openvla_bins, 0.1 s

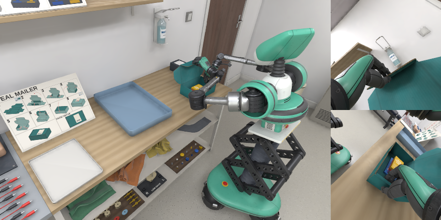R 355 -209 1640, -3 78 63, -70 44 -57, 5, tips 15 36 124, 21 57 125, 4 57 125, -13 55 122, -27 55 109. L 224 -349 1510, -64 -11 76, 22 92 32, 0, tips 15 -37 124, 22 -52 126, 4 -52 126, -12 -51 122, -27 -51 110. Base. Camera 1643, 5 -79 -61

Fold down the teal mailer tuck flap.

128 128 128 128 128 128 0 128 128 128 128 128 128 128 128 128 128 128 128 128 128 128 129 133 130 126 129 126 8 128 129 128 128 126 129 128 127 128 128 127 128 128 127 128 128 128 128
